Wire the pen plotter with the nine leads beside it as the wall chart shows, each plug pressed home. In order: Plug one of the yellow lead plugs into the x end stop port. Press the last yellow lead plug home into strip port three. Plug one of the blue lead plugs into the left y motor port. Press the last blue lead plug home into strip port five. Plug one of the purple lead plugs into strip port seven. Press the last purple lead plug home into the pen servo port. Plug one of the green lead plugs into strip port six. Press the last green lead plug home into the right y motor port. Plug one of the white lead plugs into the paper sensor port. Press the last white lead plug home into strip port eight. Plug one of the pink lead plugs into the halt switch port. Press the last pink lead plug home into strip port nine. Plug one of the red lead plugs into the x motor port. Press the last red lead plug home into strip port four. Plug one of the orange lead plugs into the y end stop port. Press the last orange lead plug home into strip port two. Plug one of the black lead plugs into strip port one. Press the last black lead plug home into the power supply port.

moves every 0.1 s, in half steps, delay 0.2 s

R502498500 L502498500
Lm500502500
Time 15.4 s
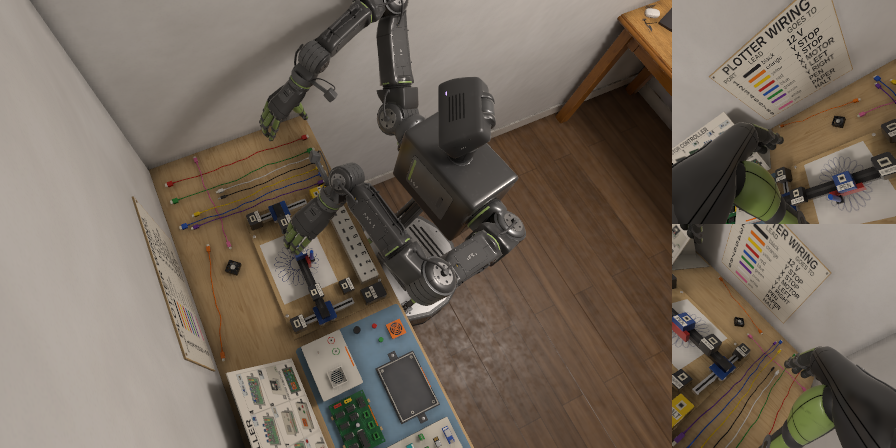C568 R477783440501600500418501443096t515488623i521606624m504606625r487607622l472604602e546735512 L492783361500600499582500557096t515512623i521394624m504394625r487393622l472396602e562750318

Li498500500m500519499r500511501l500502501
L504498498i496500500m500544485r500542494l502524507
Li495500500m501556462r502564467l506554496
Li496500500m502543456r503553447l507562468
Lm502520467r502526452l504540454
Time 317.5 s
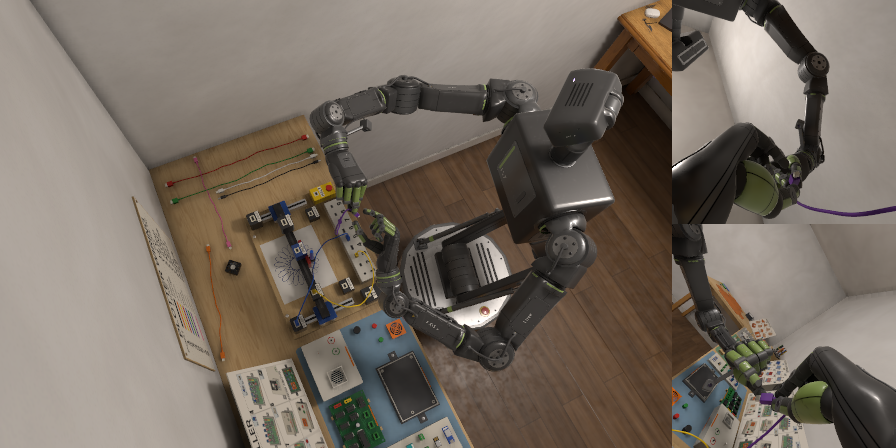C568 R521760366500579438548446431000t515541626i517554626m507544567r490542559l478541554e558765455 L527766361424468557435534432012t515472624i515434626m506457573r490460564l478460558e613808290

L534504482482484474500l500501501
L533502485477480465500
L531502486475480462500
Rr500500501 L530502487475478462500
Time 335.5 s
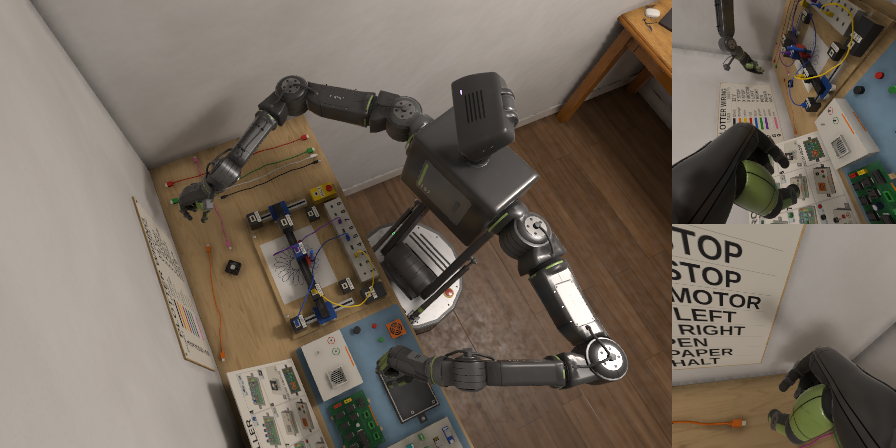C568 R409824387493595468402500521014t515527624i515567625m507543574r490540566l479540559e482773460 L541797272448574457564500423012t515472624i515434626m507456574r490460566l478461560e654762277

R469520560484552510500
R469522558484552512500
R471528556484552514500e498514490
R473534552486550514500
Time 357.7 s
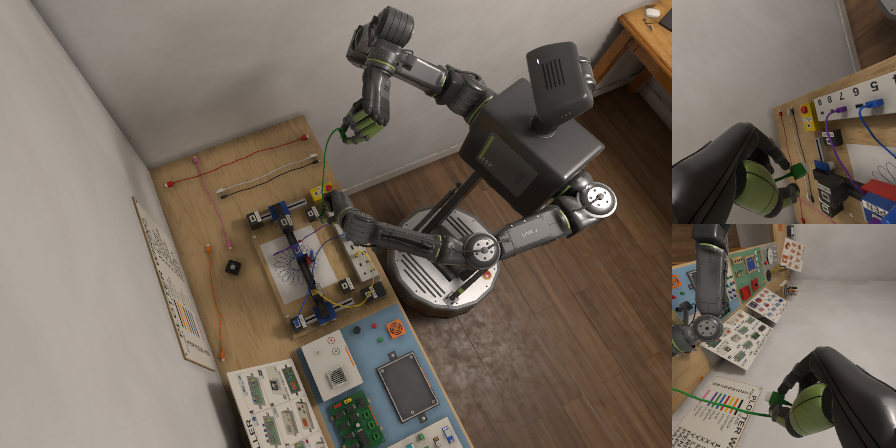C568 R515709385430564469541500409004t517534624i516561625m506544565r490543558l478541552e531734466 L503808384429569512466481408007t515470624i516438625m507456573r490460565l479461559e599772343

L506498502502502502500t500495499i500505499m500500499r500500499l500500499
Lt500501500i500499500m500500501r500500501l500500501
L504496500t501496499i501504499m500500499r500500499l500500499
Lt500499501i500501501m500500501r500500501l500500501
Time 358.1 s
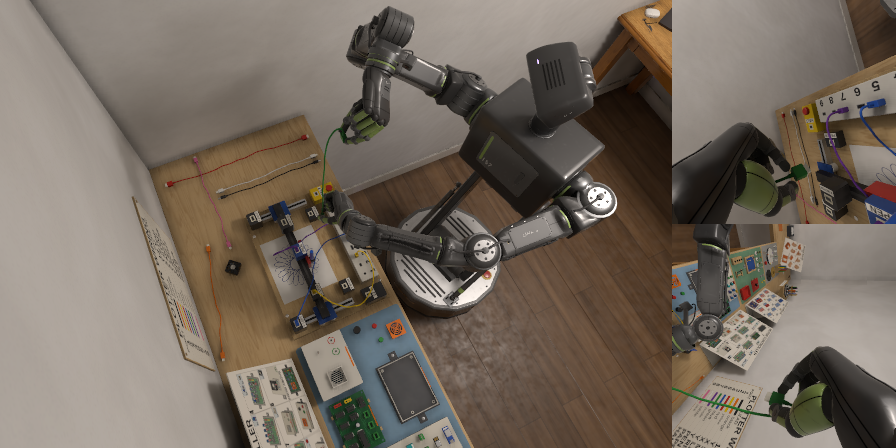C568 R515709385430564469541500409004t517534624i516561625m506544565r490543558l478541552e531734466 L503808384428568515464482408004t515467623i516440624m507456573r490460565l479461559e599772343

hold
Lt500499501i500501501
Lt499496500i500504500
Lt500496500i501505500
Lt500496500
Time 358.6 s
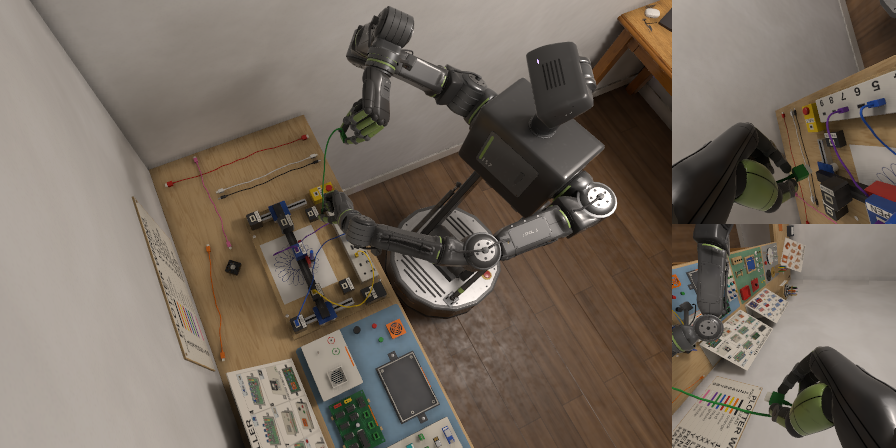C568 R515709385430564469541500409004t517534624i516561625m506544565r490543558l478541552e531734466 L503808384428568515464482408001t515465624i516442625m507456574r490460566l478461560e599772343

Lt500496500i501505500
Lt500496500i500505499
Lt500495500i501506499
Lt500493499i501506498
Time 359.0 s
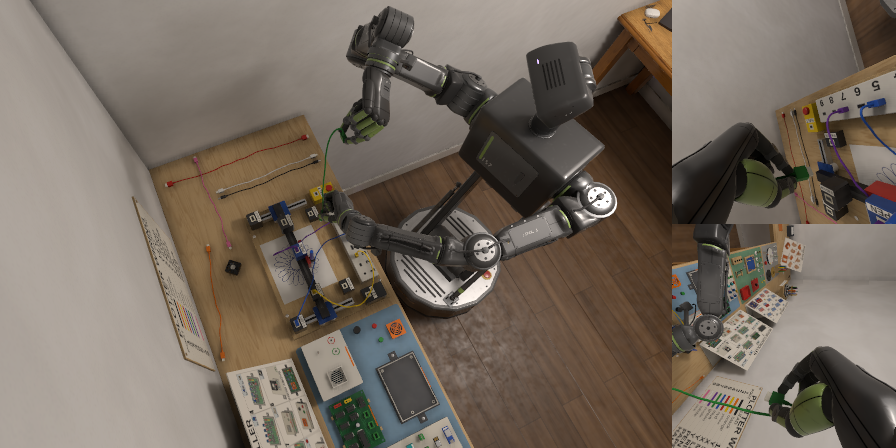C568 R515709385430564469541500409004t517534624i516561625m506544565r490543558l478541552e531734466 L503808384428568515464482408000t515462625i517446626m507456574r490460566l478461560e599772343

Lt500493499
Lt500495499i500503499
Lt500493498i501507498m500500499r500500499l501500499
Lt500491497i501511497m500500497r500500497l501500497
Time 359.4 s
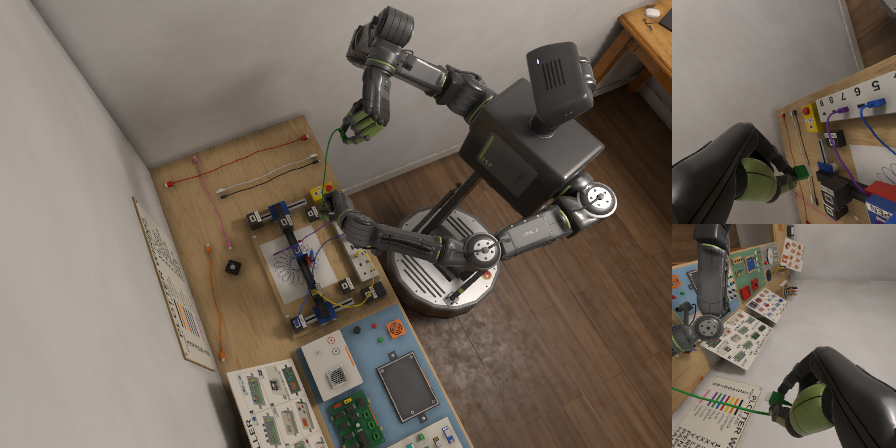C568 R515709385430564469541500409004t517534624i516561625m506544565r490543558l478541552e531734466 L503808384428568515464482408000t515459625i517446626m507456574r490460566l478461560e599772343

Lt501491497
Lm500500497r500500497
Lm500500497r500500497l501500497
Lm500500497
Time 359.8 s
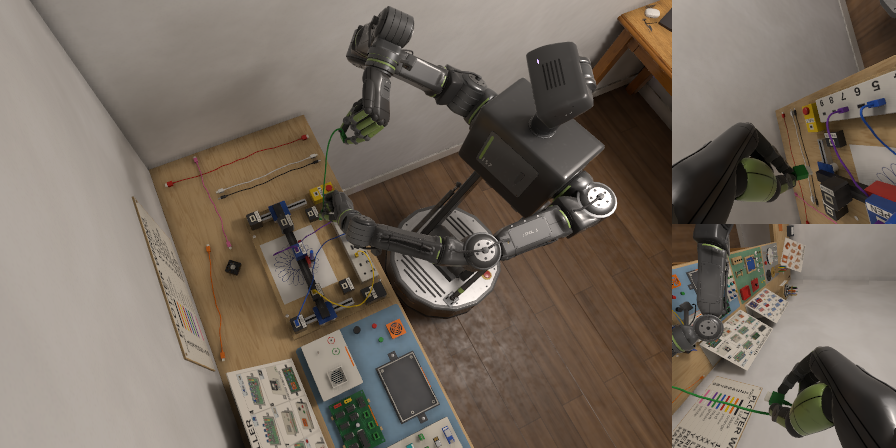C568 R515709385430564469541500409004t517534624i516561625m506544565r490543558l478541552e531734466 L503808384428568515464482408000t515459625i516447626m507456572r490460563l479461557e599772343

Lt500494498i501507498m500500497r500500497
Lm500500497r500499498l500499499
Lm500500499
L506498500
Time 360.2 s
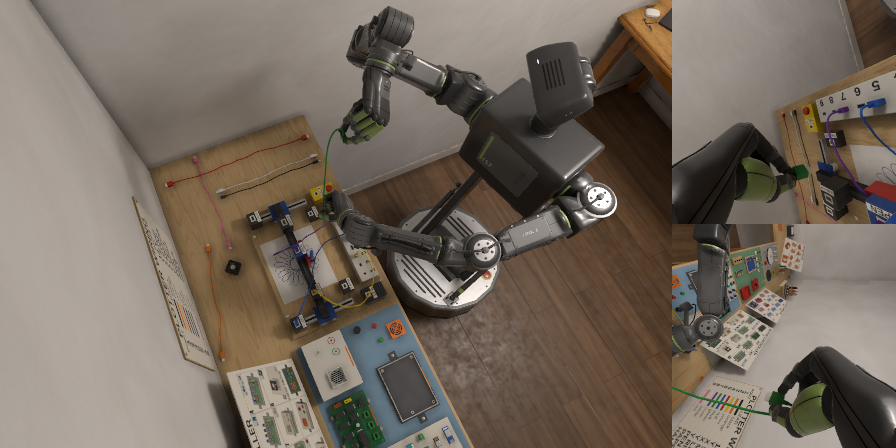C568 R515709385430564469541500409004t517534624i516561625m506544565r490543558l478541552e531734466 L503808384428568515464482408000t515459625i516448626m507456568r490460560l479461555e599772343

Lr500499500
hold
hold
R510504500 L510500502500492502500r499500501e508500482
R518510502 L518502504502482502500m500500501e521498458
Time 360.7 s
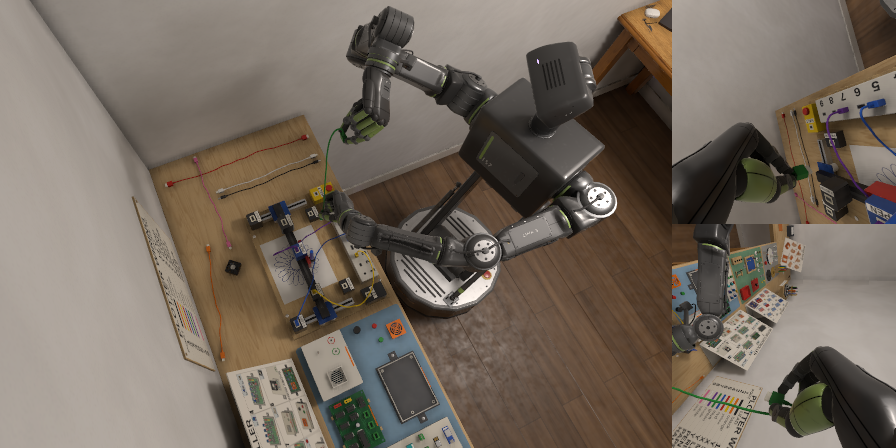C568 R515709385430564469541500409004t517534624i516561625m506544565r490543558l478541552e531734466 L503808384428568515464482408000t515460625i516448626m507456567r491459560l479460554e599772343

R526514502 L526506504504476502500
R530518502t499506498 L532508506508472502500
R534524504 L536512507512466502500
R536526505 L538516509516464500500
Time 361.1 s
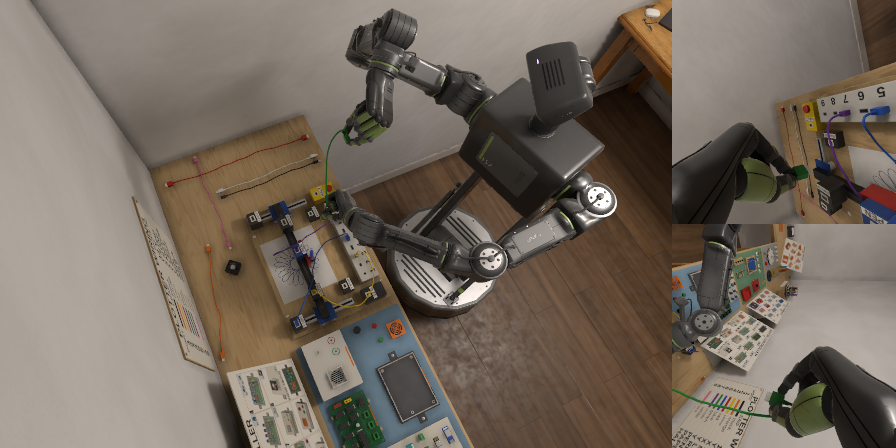C568 R518711385430564469541500409004t517534624i516561625m506544565r490543558l478541552e531735468 L505809385427567507475483405000t515460625i516448626m507456568r490459561l479460554e603772335

R540530505 L540522509518462498500e522470466
R542534505e498512508 L540530509520462496500e516454478
R542540503e496516518 L540538507514468494500t501493498e508462492
R538546503 L540546509508476496500i501508498m500500499r500500499e504504492
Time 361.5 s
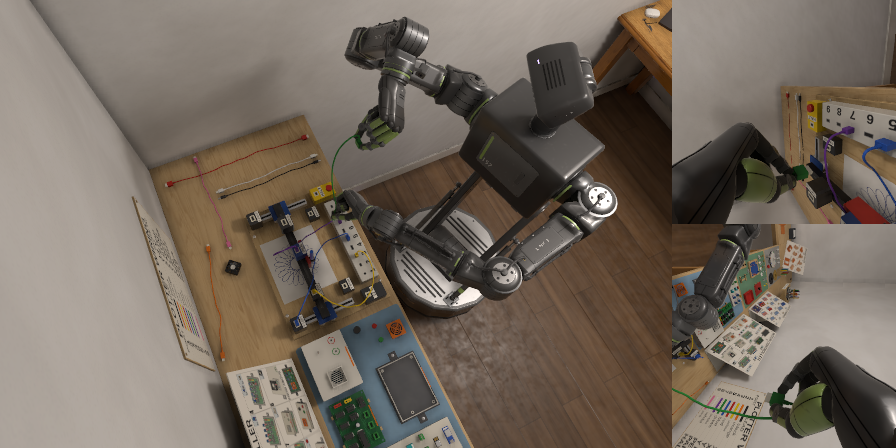C568 R525717386430564469541500409004t516533624i516561625m506544565r490543558l478541552e530738471 L513813386426567495501493400000t515460625i516448626m507456568r490459561l479460554e609768325

R532554502e500512514 L534554508504482498500t501492497e506540492
R524556500e496530520 L524556504500494498500t501491497m500500498l500499499e504546496
R518554500 L516552500498504498500r500499499e500530502
R510546502 L512546500498510498500t500493498e496506506
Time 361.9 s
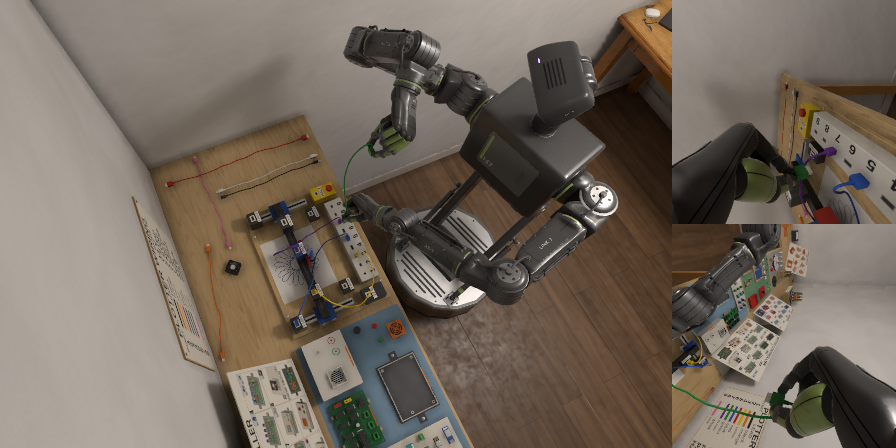C568 R532728387430564469541500409004t516533624i516561625m506544565r490543558l478541552e530742475 L520824387430570485520499402000t515459625i516448626m507456568r490459560l479460554e611767322

R506528500 L506528500500510500500t500494498i501506498
R504516500 L504514500m500500501l500501501
Lr500500501
L504496500
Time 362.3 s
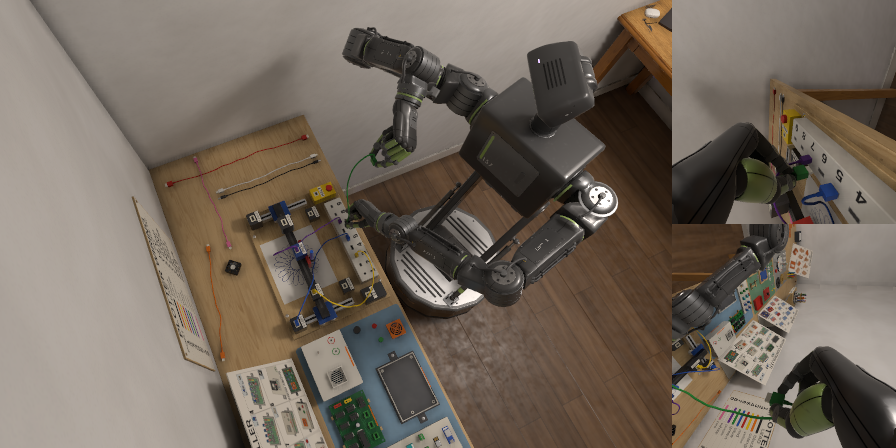C568 R534738387430564469541500409004t516533624i516561625m506544565r490543558l478541552e529747479 L522834387430571488514498401000t515460625i516448626m507456566r490458559l478459554e611771323

Lm500500501
Rt501506499 Ll501500500
hold
hold
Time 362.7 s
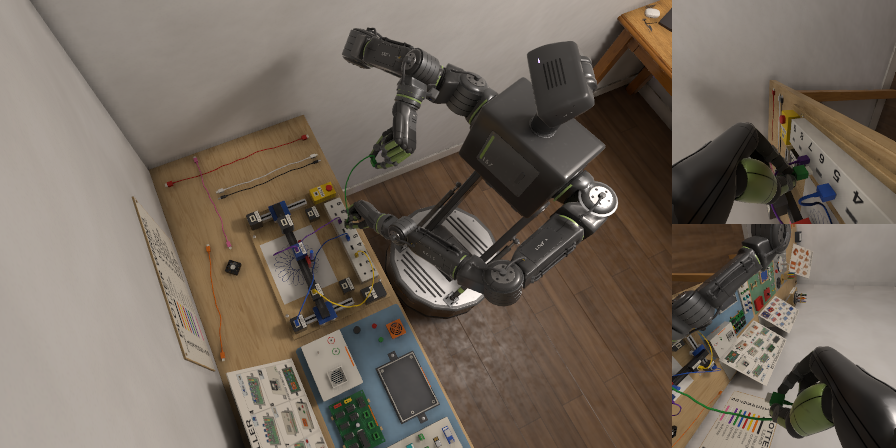C568 R534738387430564469541500409004t516533624i516561625m506544565r490543558l478541552e529747479 L522834387430571489514498401000t515460625i516448626m507456567r490458560l478460555e611770323

R506496498
R506496496
hold
hold
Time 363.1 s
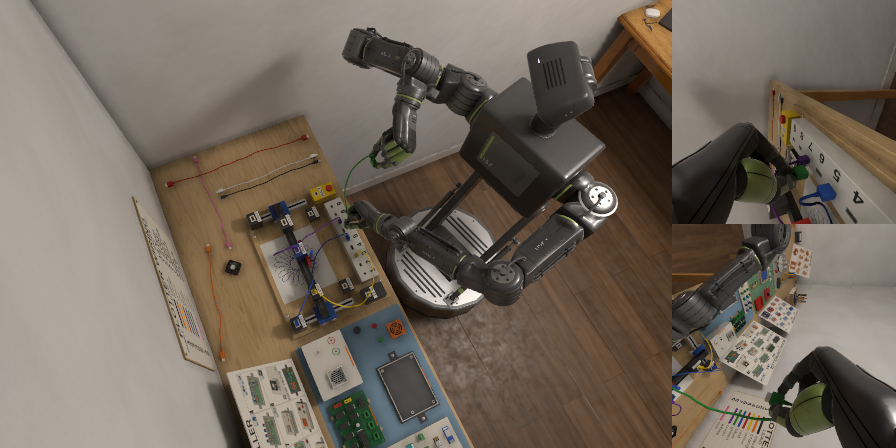C568 R534738387430564469541500409004t516533625i516561625m506544565r490543558l478541552e529747479 L522834387430571489514498401000t515460625i516448626m507456568r490458560l479460555e611770323

hold
hold
R502502498 L502502498500502500500
R498506496 L500506496e494506506
R496510496 L496508496500504502500e502518500
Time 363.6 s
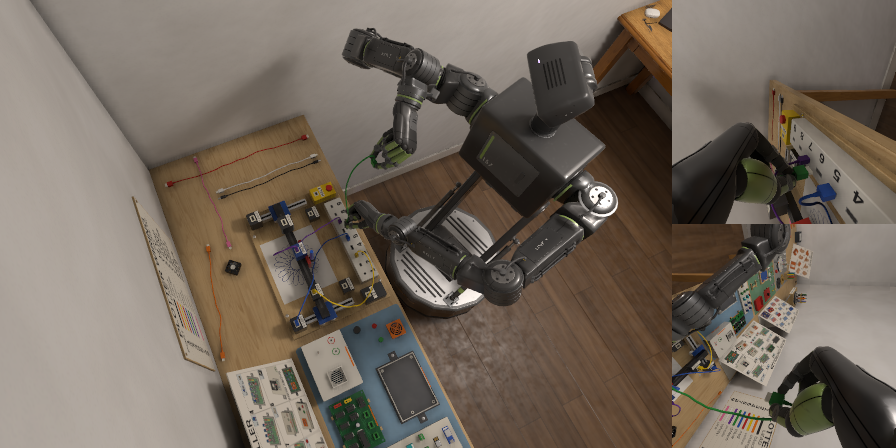C568 R534738387430564469541500409004t516533625i516561625m506544565r490543558l478541552e529747478 L522834387430571489514498401000t515460625i516448626m507456568r490458560l479460555e611770323

R496510496 L496512496502504502500
R498508496 L496508494
R500506496 L500506498502502500500
R502502498 L502502500
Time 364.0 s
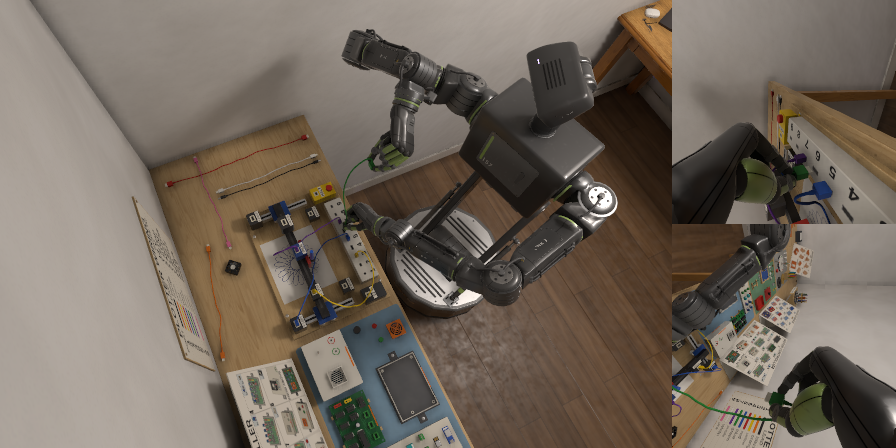C568 R533740386430564469541500409004t516533625i516561625m506544565r490543558l478541552e529748479 L520836386429570491512499401000t515460625i516448626m507456568r490458560l479460555e611772323

hold
hold
hold
L504498500500502502500
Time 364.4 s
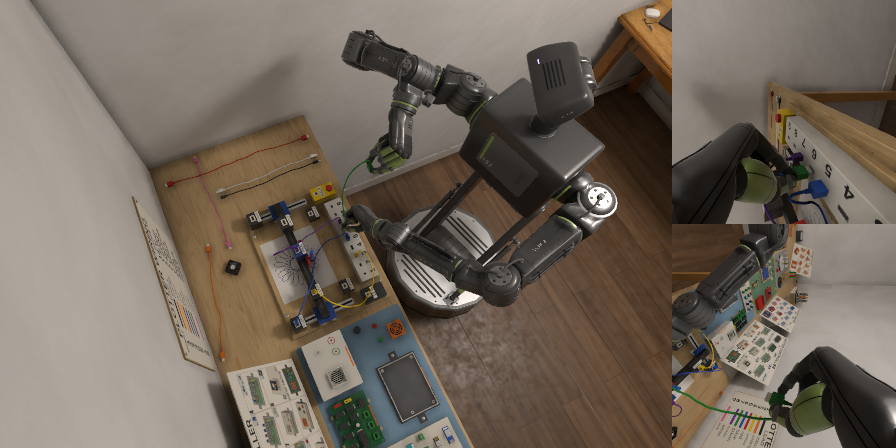C568 R532741386430564469541500409004t516533625i516561625m506544565r490543558l478541552e529749479 L520837386429570492510500401000t515460625i516448626m507456568r490458560l479460555e611774323

L504500500500504504500
Rt502507498 L504502500
L504502500
L504502500502500500500
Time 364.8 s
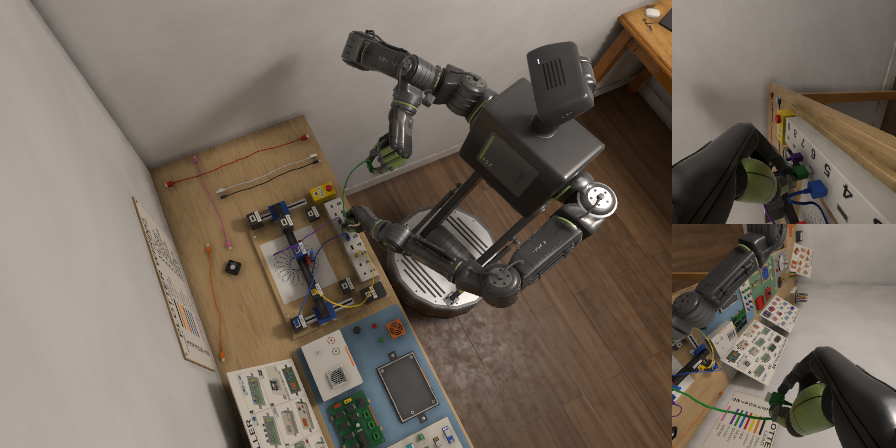C568 R532741386430564469541500409004t516533625i516561625m506544565r490543558l478541552e529749479 L520838386428569494509500400000t515460625i516448626m507456568r490458560l479460555e611776323

L504504500502498500500
L504504500502498500500
Rt499506498
Lt501493498i501507498
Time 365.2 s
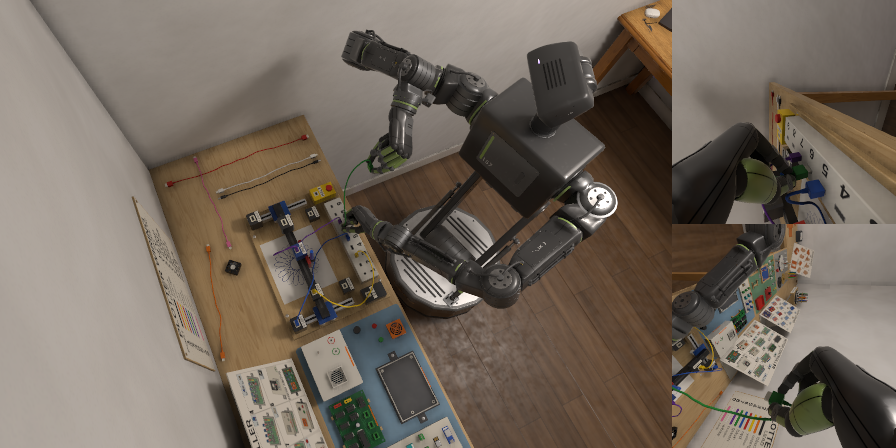C568 R532741386430564469541500409004t518534624i516561625m506544565r490543558l478541552e529749479 L520838386428569494510501400000t515460625i516448626m507456568r490458560l479460555e612777323

Lt501492498i502508498m500500499
Lt501491497i502509497r500500499l500500499
Lt501489496i502511496m500499498r500500498l500499498
L504504500506494494500t501488496i502512496m500500497r500499497
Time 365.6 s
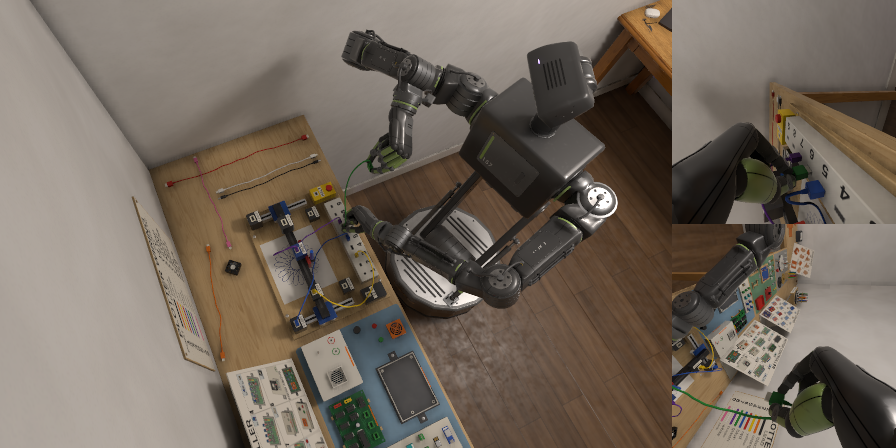C568 R532741386430564469541500409004t517533624i516561625m506544565r490543558l478541552e529749479 L520838386428569494509502400000t515459625i517448626m507456567r490458560l479460555e612777323

L504506500514490486500l500499498
L504508500516488484500m500500497r500499498
L504512500514490484500m500499498l500499499
L506516500510492490500
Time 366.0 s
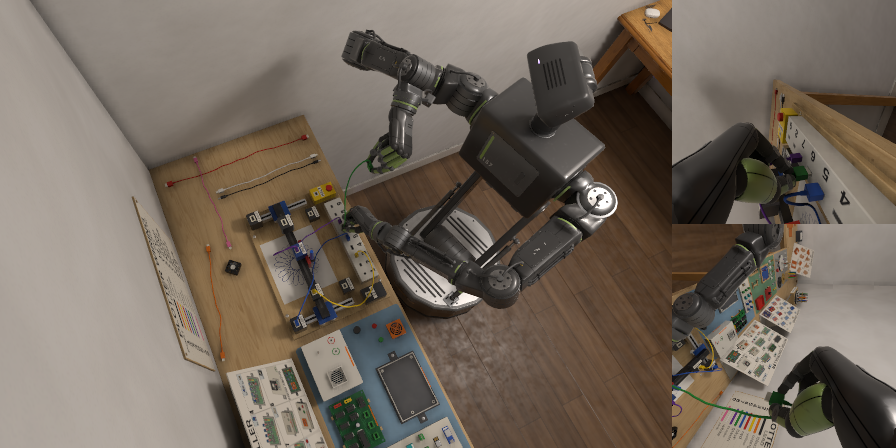C568 R532741386430564469541500409004t517533624i516561625m506544565r490543558l478541552e529749479 L520839386432574496514507401000t515459625i518448626m507456565r490457557l478459552e612779323

L508518500508492494500l500500499
hold
Lr500500499
hold
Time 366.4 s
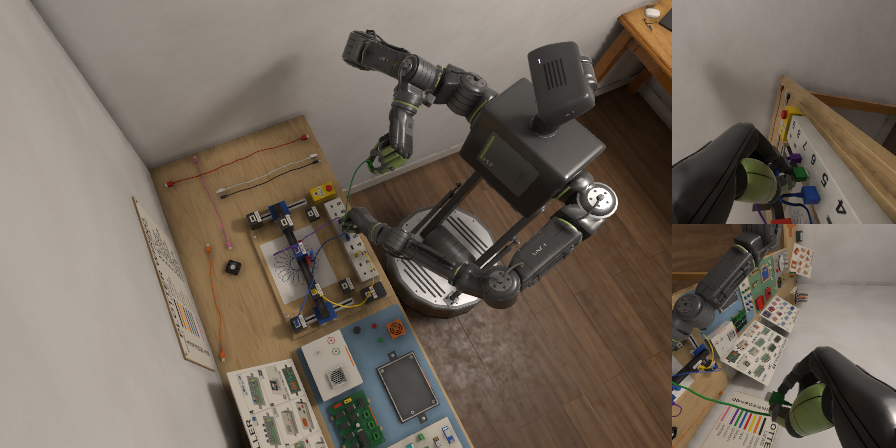C568 R532741386430564469541500409004t517533624i516561625m506544565r490543558l478541552e529749479 L520839386436577497521514403000t514459625i518448626m507455563r490457557l478458551e612780323

hold
L506516500502498498500t502486495i501515494
L508518500502496498500t502485495
L508518502504494496500i501516494
